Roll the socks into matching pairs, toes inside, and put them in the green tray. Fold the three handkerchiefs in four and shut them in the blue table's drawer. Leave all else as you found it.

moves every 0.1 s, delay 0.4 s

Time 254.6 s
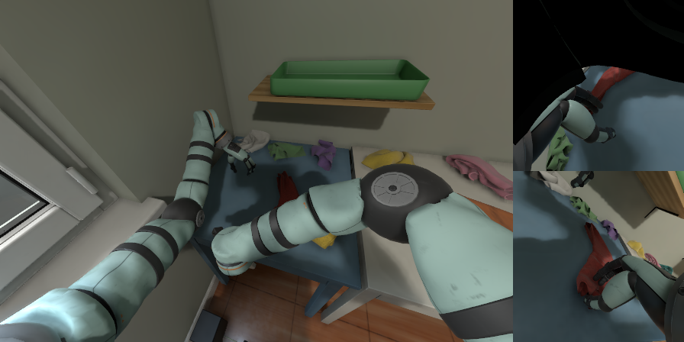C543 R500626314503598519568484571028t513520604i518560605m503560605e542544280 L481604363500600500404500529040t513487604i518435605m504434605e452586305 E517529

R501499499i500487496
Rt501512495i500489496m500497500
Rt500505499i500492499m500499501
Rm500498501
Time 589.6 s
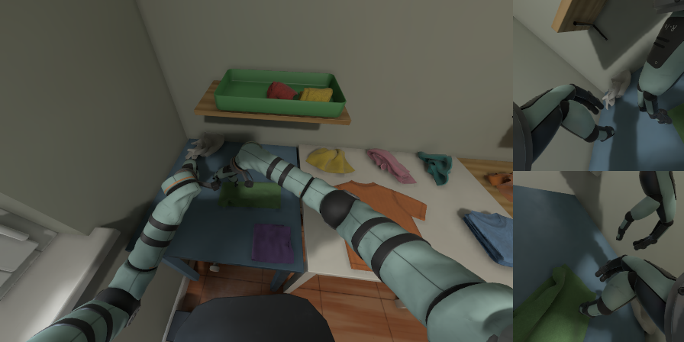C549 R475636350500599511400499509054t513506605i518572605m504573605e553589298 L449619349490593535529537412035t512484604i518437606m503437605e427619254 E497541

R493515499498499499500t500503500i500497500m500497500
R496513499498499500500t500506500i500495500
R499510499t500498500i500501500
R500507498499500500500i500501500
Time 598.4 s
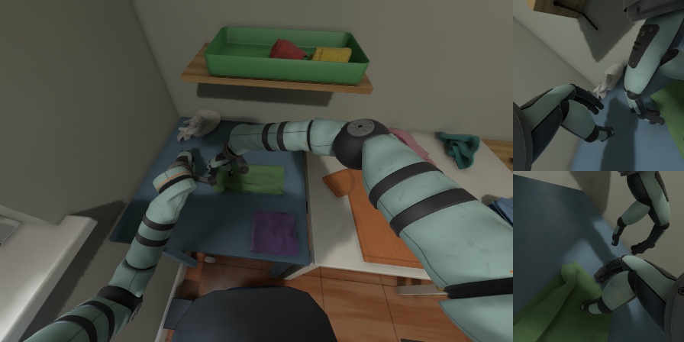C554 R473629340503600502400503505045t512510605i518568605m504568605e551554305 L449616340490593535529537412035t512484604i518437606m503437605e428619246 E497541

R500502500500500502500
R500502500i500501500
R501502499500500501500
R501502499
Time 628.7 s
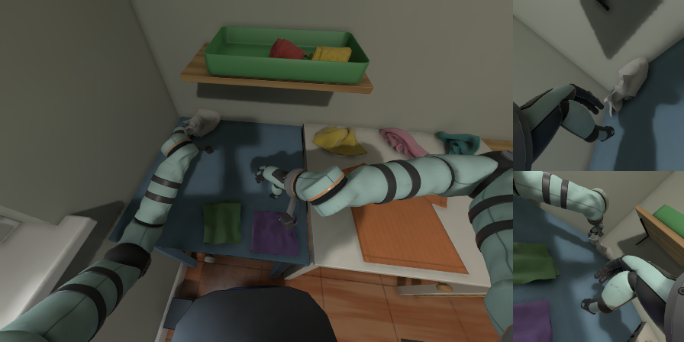C554 R514601312484597518446476581042t513514605i518568606m503568605e608559289 L438614366478590537536543417035t512484604i518437606m503437605e430610265 E497541

R515496505503511502500t499496500i500501500
R511496503502508502500t500498500
R507498501501505501500t500497500i500501500
hold
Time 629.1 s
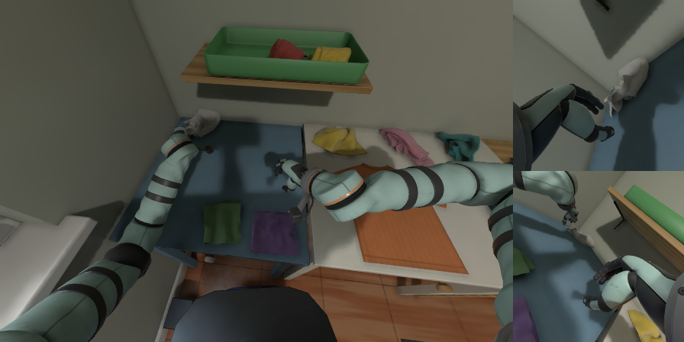C554 R524599316483595525467471590033t513518604i518563605m503564605e614558284 L438614366478590537536543417035t512484604i518437606m503437605e430610265 E497541

R500498500
hold
hold
hold
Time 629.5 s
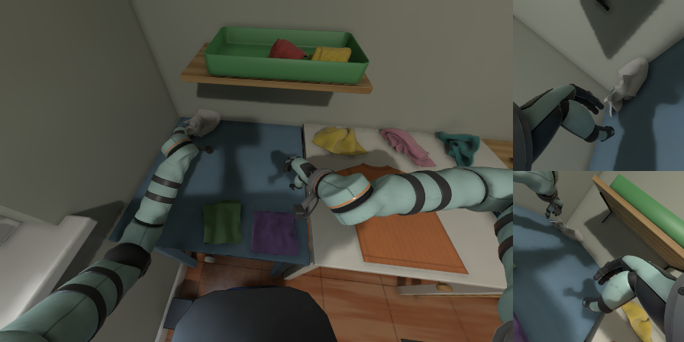C554 R527599318483595528475469592035t513516604i518563605m503564605e615558283 L438614366478590537536543417035t512484604i518437606m503437605e430610265 E497541

Le508502500
Le518505498
Le522505497
hold
hold
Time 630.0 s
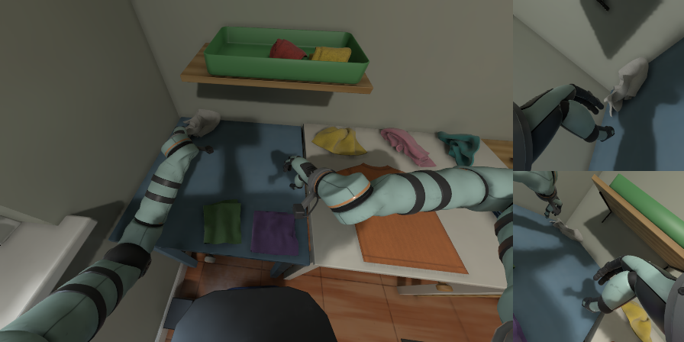C554 R527599318484595528475469592036t513515604i518563605m503564605e615558283 L438614366478590537536543417035t512484604i518437606m503437605e431610265 E497541

hold
L496501503
L493504507501499500500t500499500i500502500m500501500
L489508511501498500500i500501500e487493508
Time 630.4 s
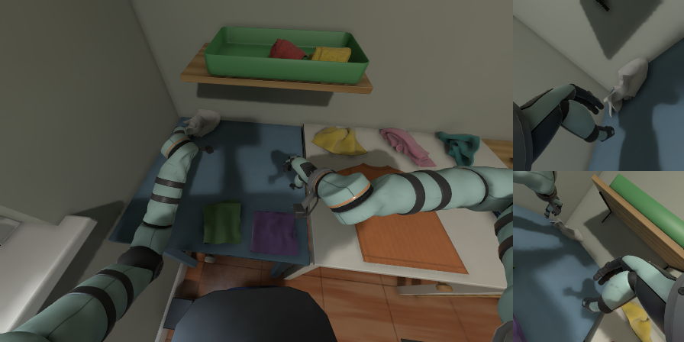C554 R527599318483595528475469592036t513515604i518563605m503564605e615558283 L438614366478590537536543417035t512484604i518437606m503437605e437612264 E497541

L486512515501497500500i500501500e485491511
L485513517502497500500t501495499i500504499m500502499
L485513516502497500500t500498500i500502500m500502500
L487511513t500496500i500504500
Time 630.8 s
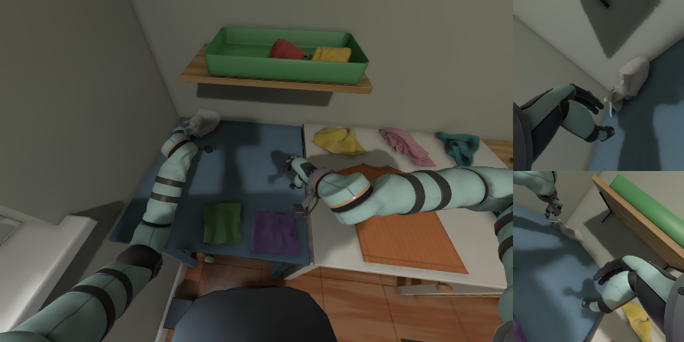C554 R527599318484595528475469592036t513515604i518563605m503564605e615558283 L436616369477590537537543418034t512484604i518438606m503437605e434610266 E497541

L490508511502498501500t500500501i500500501m500501500
L492507509502498501500t500498500i500502500m500501500
L493507508502498501500t500501500i500500499
L494507507i500500499m500501500
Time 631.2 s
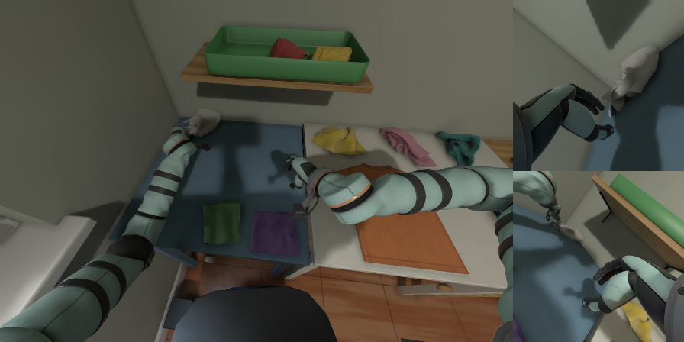C554 R527598318484595528475469592036t513515604i518563605m503564605e615558282 L429622376475589538540545420029t513481604i518440605m503439605e431606270 E497541

L495505506501499500500t500501500m500501500
L496503504501499500500m500501500
L497502502t500499500
L498500501501500500500
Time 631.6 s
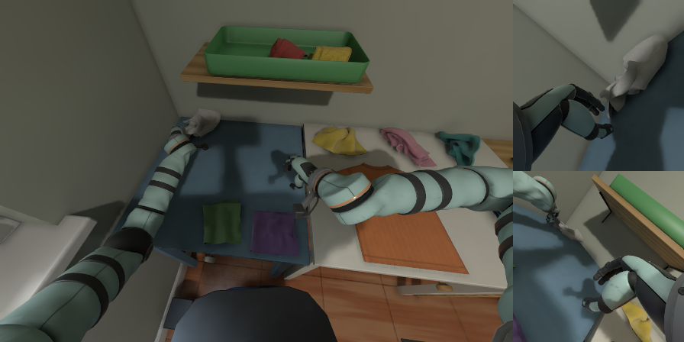C554 R527598318484595528475469592036t513515604i518563605m503564605e615558282 L426626381473588539542547423027t513480604i518442605m503440605e431604273 E497541

hold
hold
hold
L500498500
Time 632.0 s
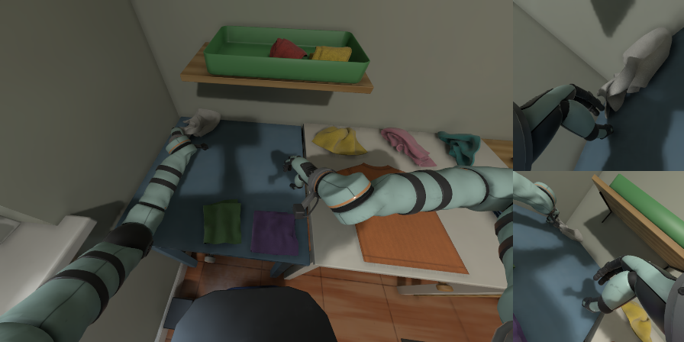C554 R527598318484595528475469592036t513515604i518563605m503564605e615558282 L424628383472588540543548423027t513480604i518441605m503441605e431603274 E497541

L499498502500499500500
L498499505501498501500
L497499506
L497499506501499500500
L497498506501498500500
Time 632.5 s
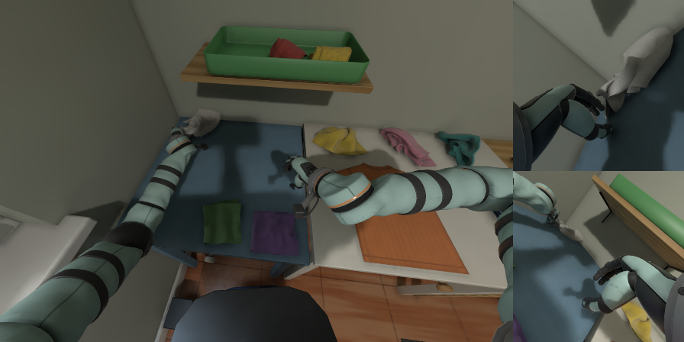C554 R527598318484595528475469592036t513515604i518563605m503564605e615558282 L424628384472587540543548424026t513480604i518441605m503441605e431602275 E497541

L498498505
L498498504t500499500i500501500m500502500
L498499503500499501500t500497500m500501500
L498498503501499501500t501492498i500504499m500502499
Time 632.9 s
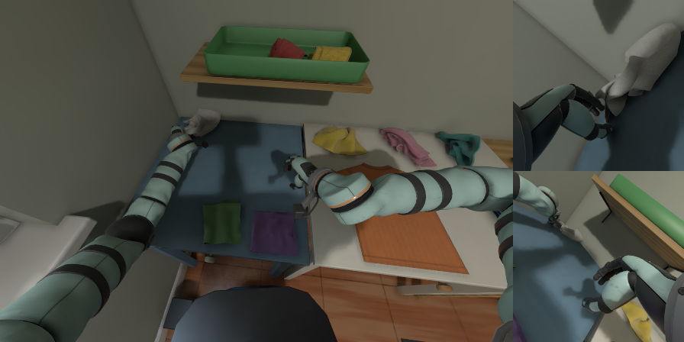C554 R527598318484595528475469592036t513515604i518563605m503564605e615558282 L422628387470587540545550426026t513480604i518441605m503441605e433599278 E497541

L499497502t500498500i500503500m500502500
L499498501t500497499i500501500
L498498501501499500500t499502501i500499501
L498498501m500499500
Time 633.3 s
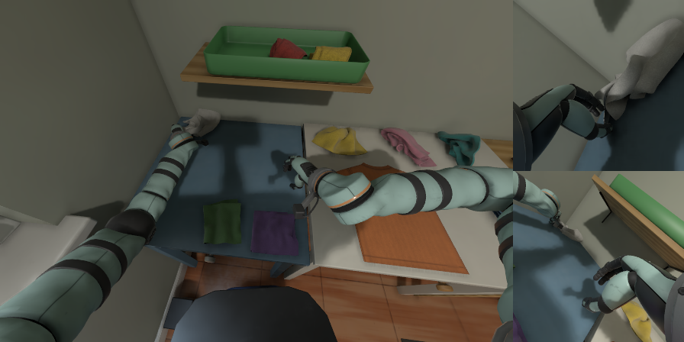C554 R527598318484595528475469592036t513515604i518563605m503564605e615558282 L422628389469586540545551427022t513477604i518442605m503442605e434597280 E497541

Lt500497500i500503500m500501500
L500498500t500499500i500502500m500502500
Lt500497500m500501500
Lt501491498i500506499m500503499
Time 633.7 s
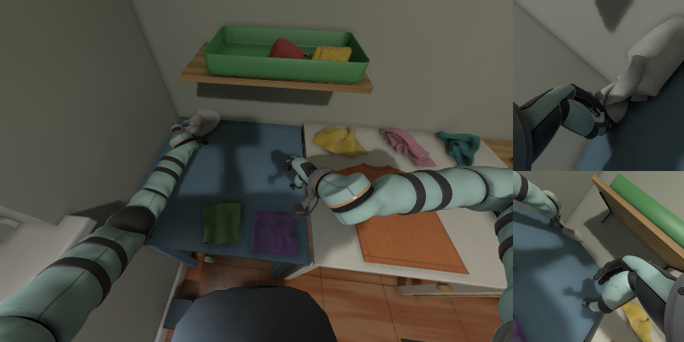C554 R527598318484595528475469592036t513515604i518563605m503564605e615558282 L421628390468586541546552427020t513476604i518443605m503444605e434596281 E497541

Lt501484495i499510497m500505498
Lt502483494i499511496m500506498
Lt501490497i500507498
Lt500497499i500503499m500502500
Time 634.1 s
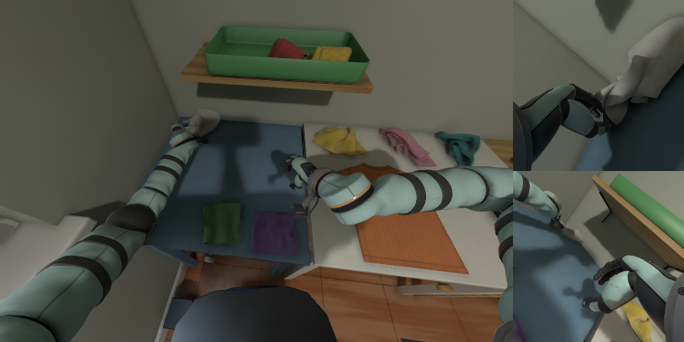C554 R527598318484595528475469592036t513515604i518563605m503564605e615558282 L421628391468586541546552428015t513473604i518446605m503445605e434595282 E497541

Lt500500501i500501500m500500501
L500498498t500502501
Lt500503501i500500501
Lt500503501i500499501
L499498498t499503501
Lt499503501
Lm500500501
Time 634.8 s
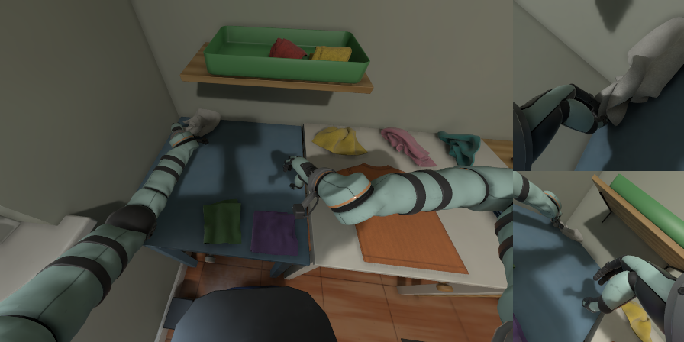C554 R527598318484595528475469592036t513515604i518563605m503564605e615558282 L421628390468586541546552428004t513467603i517451605m503450604e434595281 E497541

hold
Li500499500
Lt500501500
L500498498t500502501i500500501m500501500
Lt500499500i500501500
L501498498499500500500t501493498i500504499m500503499
Lt502486495i500508497m500505498
L500499498t502484494i500509497m500506498
L500499498500500499500i500508497
hold
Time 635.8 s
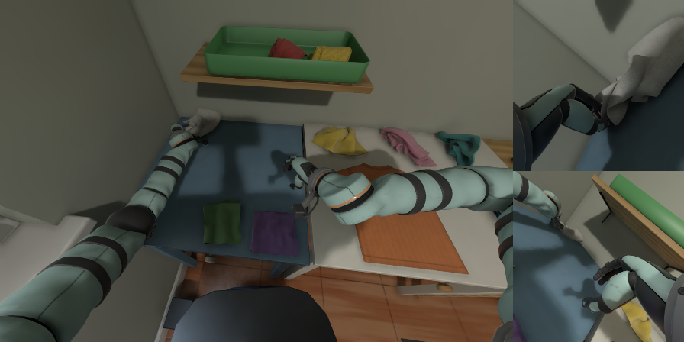C554 R527598318484595528475469592036t513515604i518563605m503564605e615558282 L421628390469586540546551427005t513468604i517451605m503451605e434596281 E497541

Lt501487495i499509497
Lm501504498
hold
Lt501486494i500510496
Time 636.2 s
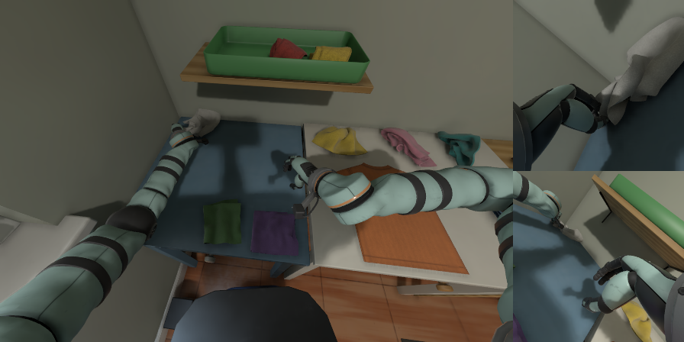C554 R527598318484595528475469592036t513515604i518563605m503564605e615558282 L421629390469586540546550427000t513465603i518453604m503454604e434596281 E497541

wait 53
L501495496499500500500
L503492494499500499500
L506489492499501498500
L508487490
L509485489499500499500
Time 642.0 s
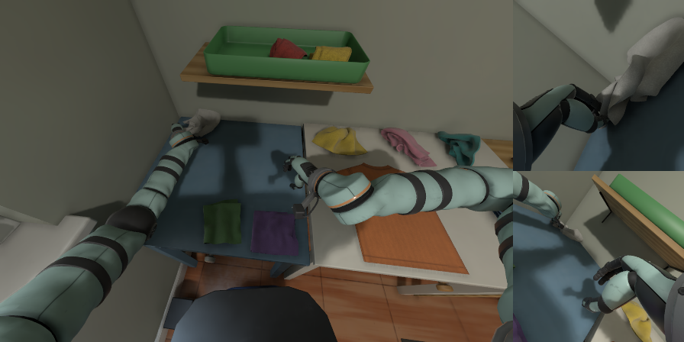C554 R527598318484595528475469592036t513515604i518563605m503564605e615558282 L421628390469586540546550427000t514465603i519453605m504454604e434596281 E497541

L510485488499500498500
L511485488499501498500
L511485488499501498500e502504496
L512486487499501498500e502504496
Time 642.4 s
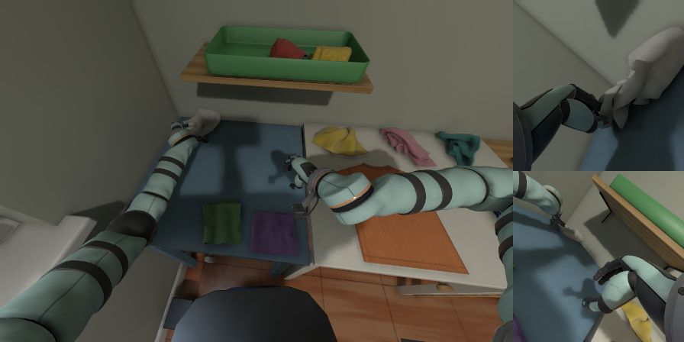C554 R527598318484595528475469592036t513515604i518563605m503564605e615558282 L425624387471588539546548426000t514465603i519453605m504454604e434600278 E497541

L513485487499501499500e500503496
L515485486499502499500e498503497
L515484486499502498500e500503497
L515484486499502498500e501502497
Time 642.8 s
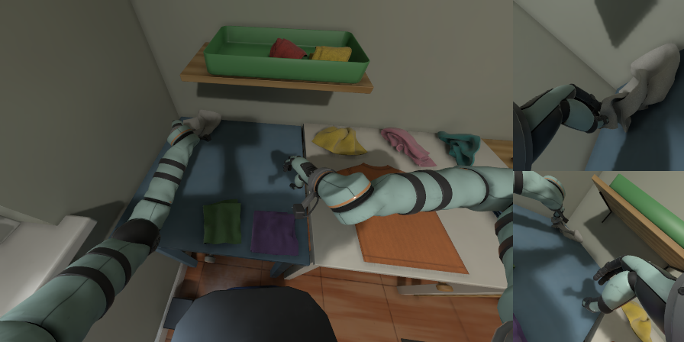C554 R527598318484595528475469592036t513515604i518563605m503564605e615558282 L429619382474589538547546425000t514465603i519453605m504454604e435602275 E497541

L516483485499502499500e500501498
L516483485499502499500e502501499
L517483486e502500500
L518481486500502500500e499498503
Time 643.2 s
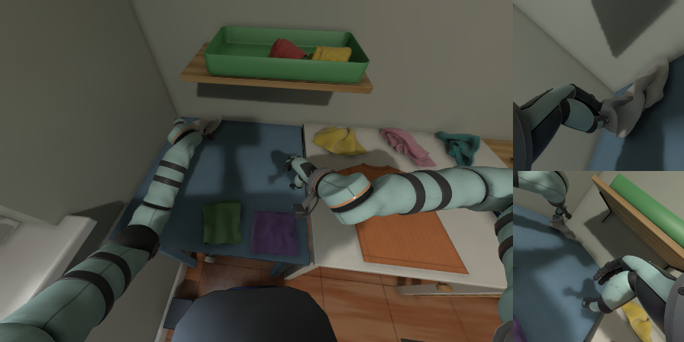C554 R527598318484595528475469592036t513515604i518563605m503564605e615558282 L435613377477590537546544423000t514465603i519453605m504454604e435604273 E497541

L519479484499502500500e498497504
L521477482499502499500e502496505
L524475482499502499500e504495506
L524476482499502500500e503493508
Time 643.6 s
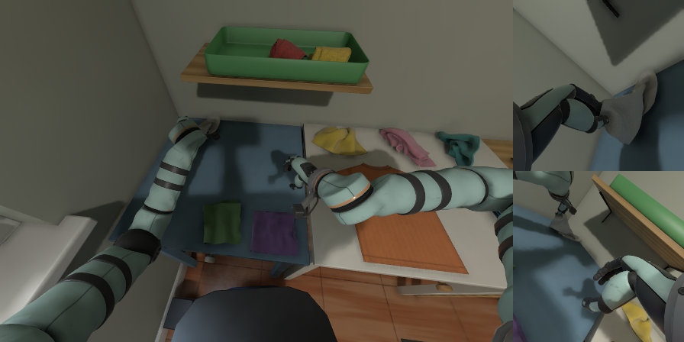C554 R527599318484595528475469592036t513515604i518563605m503564605e615558283 L444605370480591537544542421000t514465603i519453605m504454604e435605272 E497541

L522477483499502500500e503492509
L520479485499502499500e504492509
L517482487499502499500e505493508
L512486490e504494506
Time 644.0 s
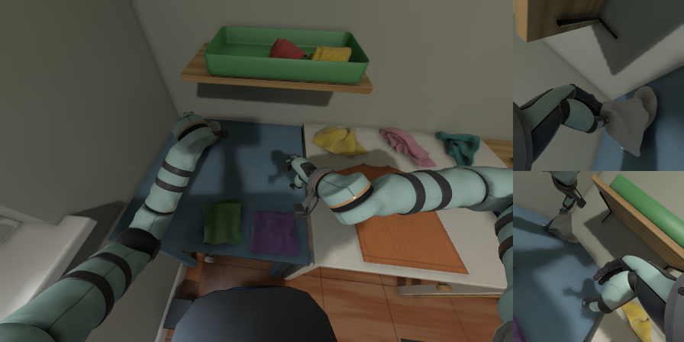C554 R527598318484595528475469592036t513515604i518563605m503564605e615558283 L454595362481591537542542419000t514465603i519453605m504454604e436604274 E497541

L508490493500501500500e502495505
L504494496
hold
hold
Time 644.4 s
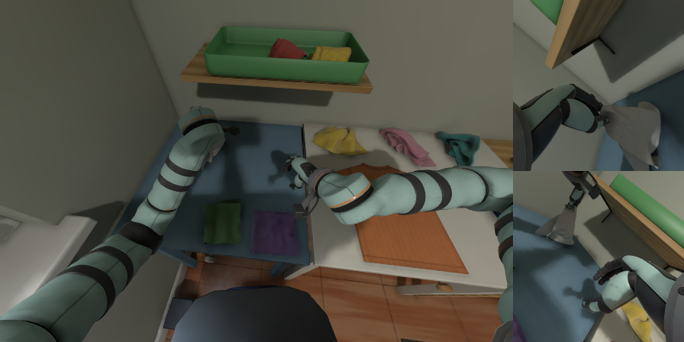C554 R527598318484595528475469592036t513515604i518563605m503564605e615558283 L462587356483591537539541418000t514465603i519453605m504454604e438601277 E497541

hold
hold
hold
hold
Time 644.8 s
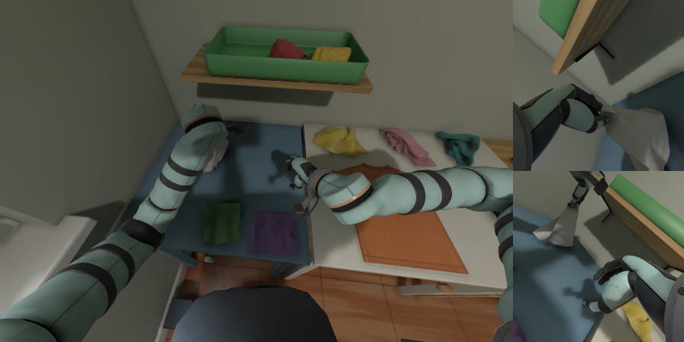C554 R527598318484595528475469592036t513515604i518563605m503564605e615558283 L464586355483591537539541417000t514465603i519453605m504454604e438601278 E497541

hold
hold
hold
hold
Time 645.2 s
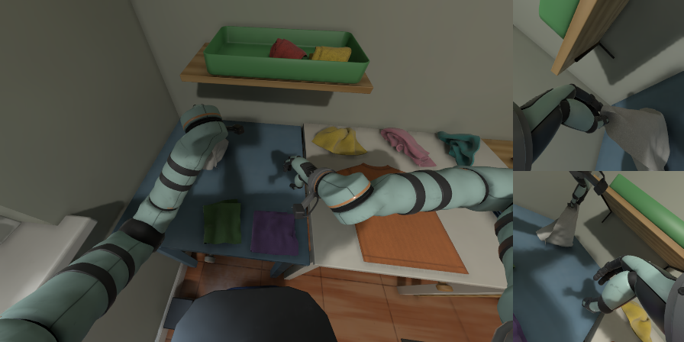C554 R527598318484595528475469592036t513515604i518563605m503564605e615558283 L464586355483591537539541417000t514465603i519453605m504454604e438601278 E497541

hold
hold
hold
hold
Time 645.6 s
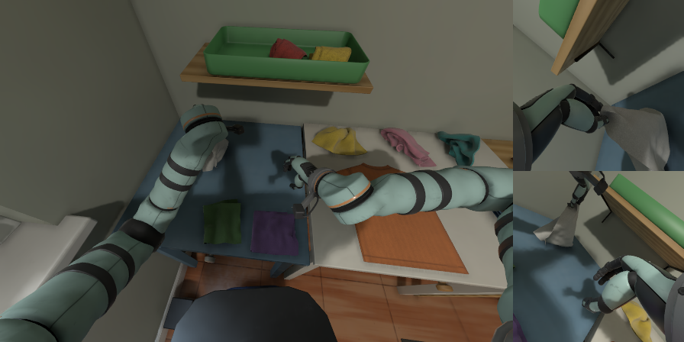C554 R527598318484595528475469592036t513515604i518563605m503564605e615558283 L464586355483591537539541417000t514465603i519453605m504454604e438601278 E497541

hold
hold
L503495496e499496504
L508490493500501500500e500494506
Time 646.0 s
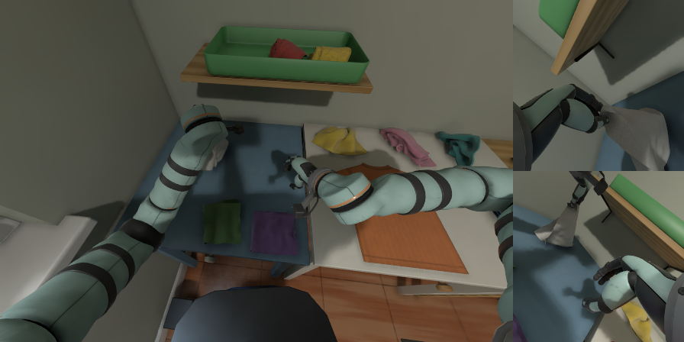C554 R527598318484595528475469592036t513515604i518563605m503564605e615558283 L464586355483591537539541417000t514465603i519453605m504454604e438601278 E497541

L515485489500502500500e509495505
L520481486500502500500e519496504
L521479485500502500500
L520479485500502500500
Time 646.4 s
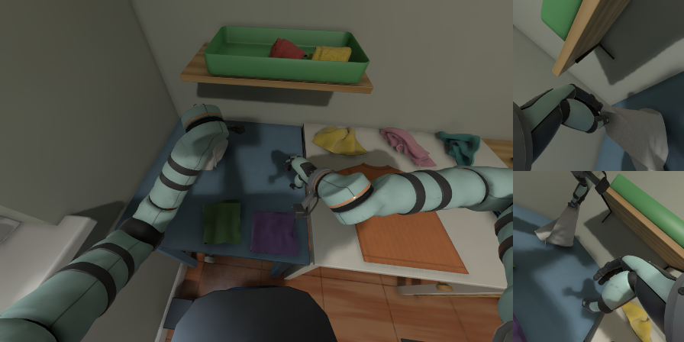C554 R527598318484595528475469592036t513515604i518563605m503564605e615558282 L466584354483591537538541417000t514465603i519453605m504454604e438599279 E497541

L516483488500502500500
L511489491
L504494495
L500497498
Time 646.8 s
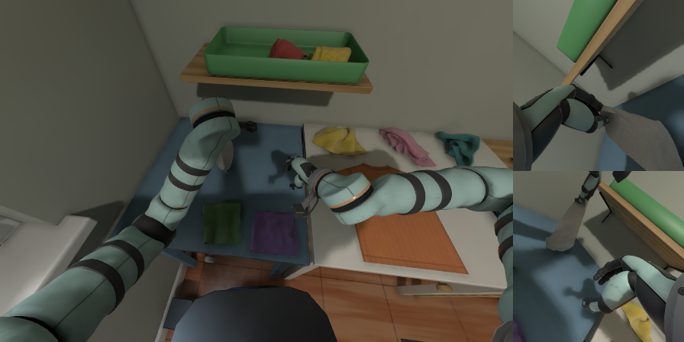C554 R527599318483595528475469592036t513515604i518563605m503564605e615558283 L475576348484591538535541416000t514465603i519453605m504454604e448598280 E497541

hold
hold
hold
R499498498 L499498498
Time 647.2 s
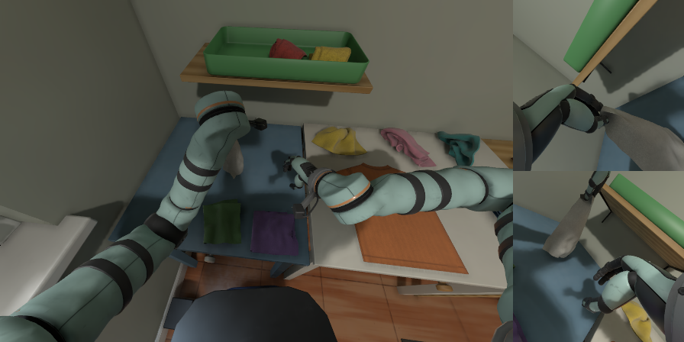C554 R527599318483595528475469592036t513515604i518563605m503564605e615558283 L478573346485591538535541416000t514465603i519453605m504454604e452598280 E497541

R499493498e500508495 L499492498e497493501
R499483498e500514487 L499482498501500500500e495482499
R499476498501500500500e498514482 L500475497e495473497
R499474498e496511481 L500473497e495471496
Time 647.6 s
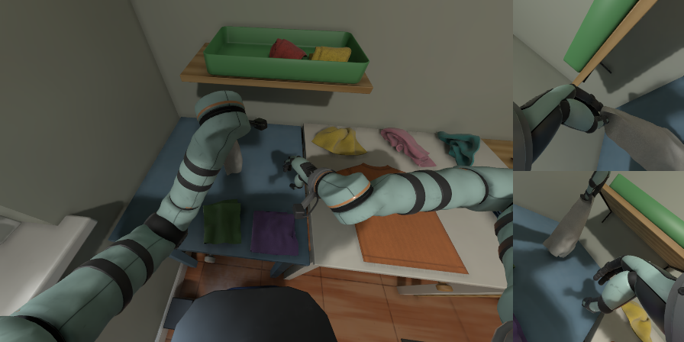C554 R527598318484595528475469592036t513515604i518563605m503564605e615558283 L478573346485591538535541416000t514465603i519453605m504454604e452598280 E497541

R499475499e494510482 L499475498e495471496
R499479500e492510482 L498480500e493473496
R499487500e491511481 L498487501e491476495
R499495500500500500500e491516482 L499496501499500500500e492485495
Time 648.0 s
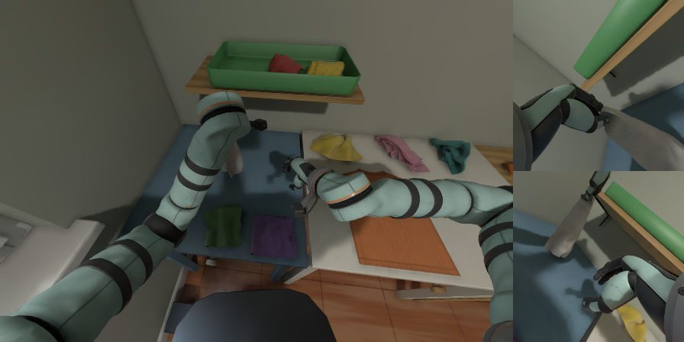C552 R527598322483594528475468591036t513515604i518563605m503564605e614572281 L478572350485591539535542416000t514465603i519453605m504454604e451596284 E497541

Re493514490
hold
hold
hold
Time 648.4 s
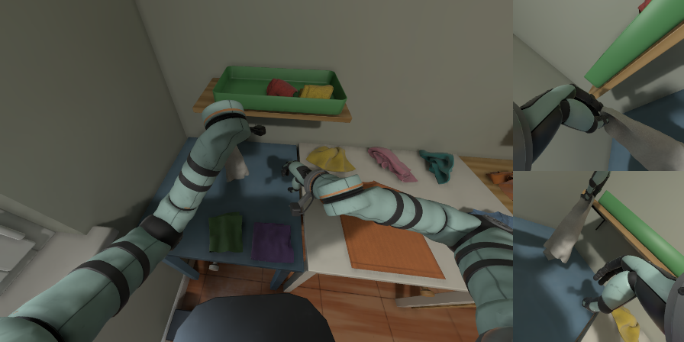C549 R526602328483595528474469591036t513515604i518563605m503564605e610587278 L477577356484591538535541416000t514465603i519453605m504454604e448597287 E497541

hold
L502491497500502500500
L504485495500503500500
L506478494500503499500
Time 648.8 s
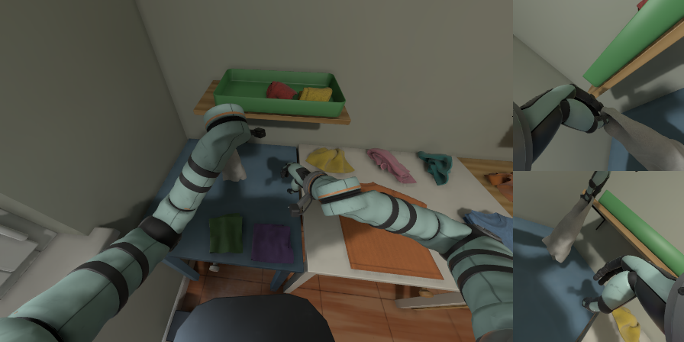C549 R526602328483595528475469591036t513515604i518563605m503564605e610588277 L477577356484591538535541416000t514465603i519453605m504454604e448597286 E497541

L508474494500504499500
L507477494500504500500
L505482495
L502489497501501500500
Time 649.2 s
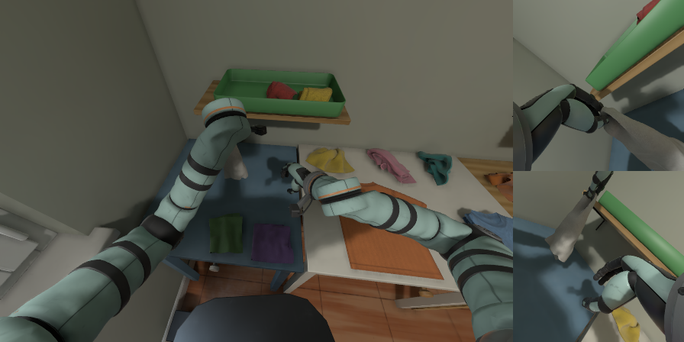C549 R526602328483595528475468591036t513515604i518563605m503564605e610588277 L479572355486591538532540414000t514465603i519453605m504454604e452595287 E497541

hold
hold
hold
hold
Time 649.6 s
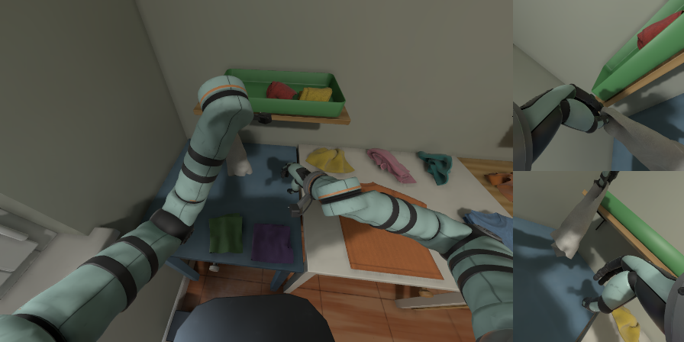C549 R526602328483595528475468591036t513515604i518563605m503564605e610588277 L482565353488591538529540413000t514465603i519453605m504454604e456592289 E497541

hold
hold
hold
hold
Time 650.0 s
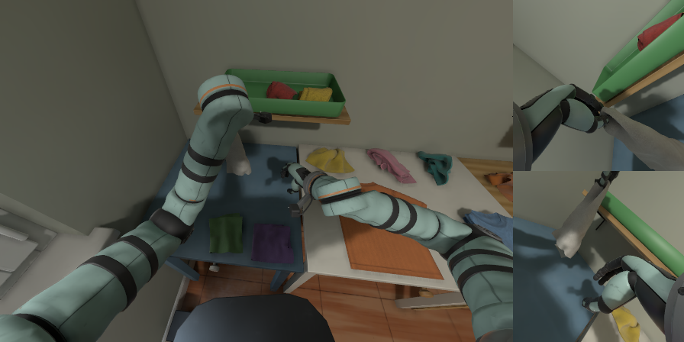C549 R526602328483595528475468591036t513515604i518563605m503564605e610588277 L482565353488591539528541413000t514465603i519453605m504454604e456592289 E497541

hold
hold
hold
hold
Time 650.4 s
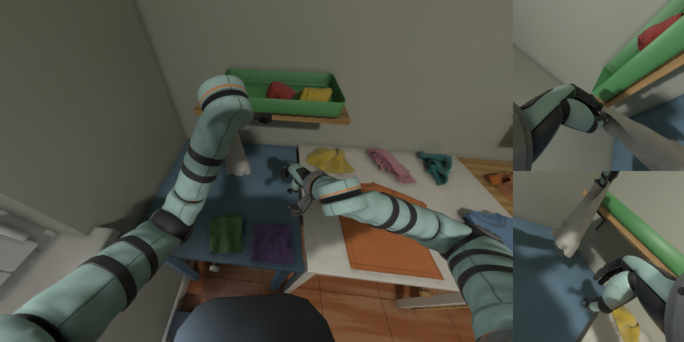C549 R526602328483595528475468591036t513515604i518563605m503564605e610588277 L482565353488591539528541413000t514465603i519453605m504454604e456592289 E497541

hold
hold
hold
hold
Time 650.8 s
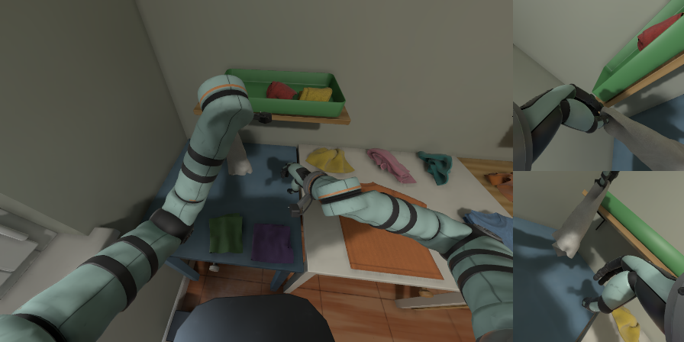C549 R526602328483595528475468591036t513515604i518563605m503564605e610588277 L482565353488591539528541413000t514465603i519453605m504454604e456592289 E497541

hold
hold
hold
hold
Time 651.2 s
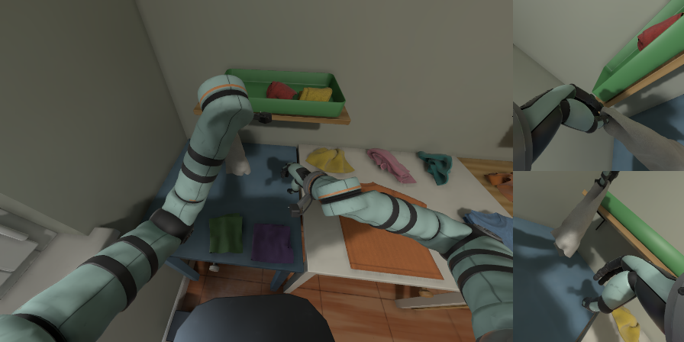C549 R526602328483595528475468591036t513515604i518563605m503564605e610588277 L482565353488591539528541413000t514465603i519453605m504454604e456592289 E497541

hold
hold
hold
hold
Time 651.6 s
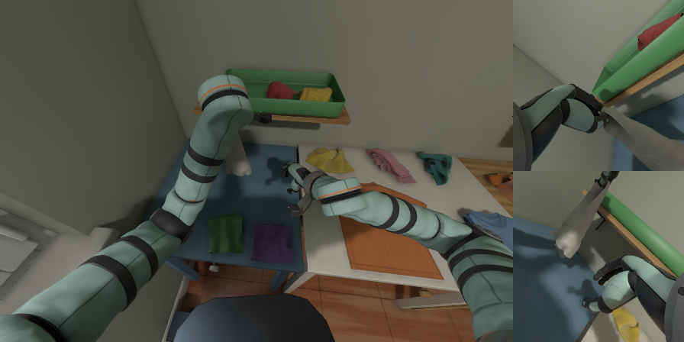C549 R526602328483595528475468591036t513515604i518563605m503564605e610588277 L482565353488591539528541413000t514465603i519453605m504454604e456592289 E497541

hold
hold
hold
hold
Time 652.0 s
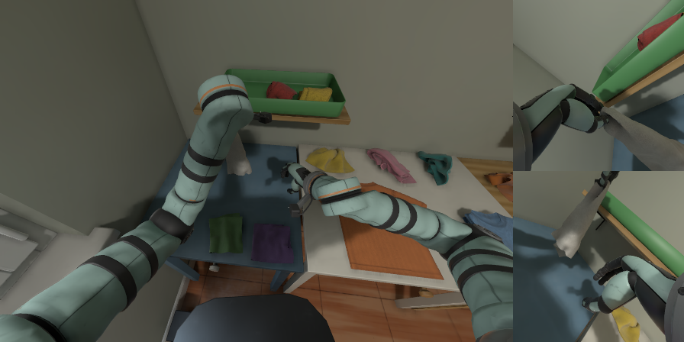C549 R526602328483595528475468591036t513515604i518563605m503564605e610588277 L482565353488591539528541413000t514465603i519453605m504454604e456592289 E497541

R499499500499500502500 L499496499
R498499502498500506500 L499494499
R497498505497501510500 L500492498e498494504
R496498506497501514500 L500489498501500500500e499493505
R495499507497500517500 L499486499
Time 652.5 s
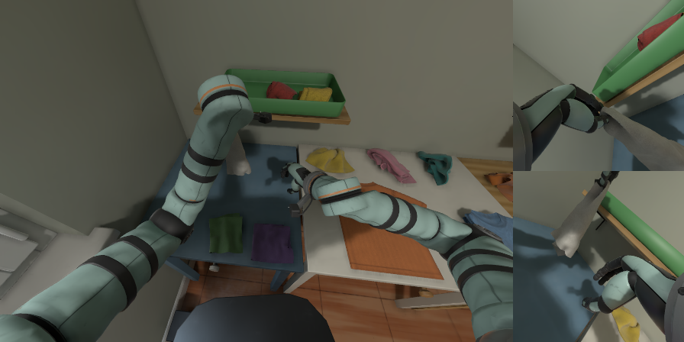C549 R526602328483595528475469591036t513515604i518563605m503564605e610588277 L482564353488591539528541413000t514465603i519453605m504454604e456592289 E497541

R494499508497500518500 L500486499501500501500
R495499508497501518500 L501486499502500501500
R495499507497501517500 L500487499
R495499507497500516500 L499487499501500500500
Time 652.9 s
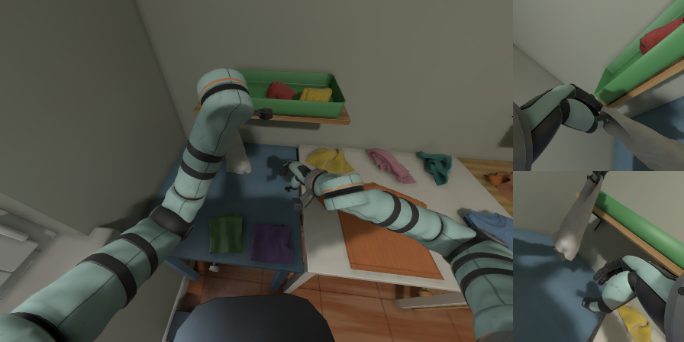C549 R525602330467591523481469593036t513515604i518563605m503564605e612590273 L482561353488591540528541414000t514465603i519453605m504454604e457589291 E497541

R495500507497500516500 L500487499501500500500
R495500507497501516500 L500488499501500500500
R495500507497501516500 L500488498502500500500
R495500506497500516500 L500487498e498491505
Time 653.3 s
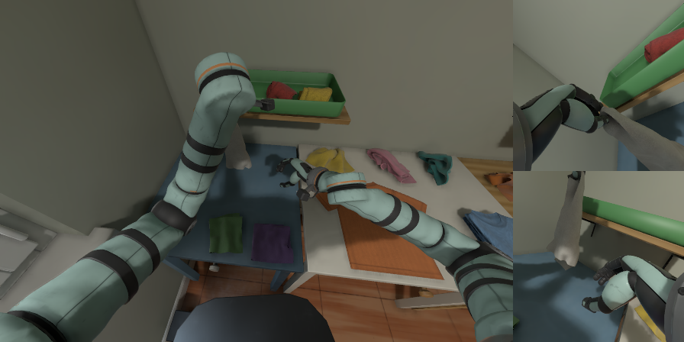C549 R522602334444581519490470595036t513515604i518563605m503564605e612594269 L482555353487590541528543414000t514465603i519453605m504454604e459586292 E497541

R494500506497500516500 L500487499501500501500e496490506
R494500507497501516500 L500487499501500501500e497490506
R494500507497501516500 L500488499501500500500e498491505
R495500507496500516500 L499487499501500500500e499491504
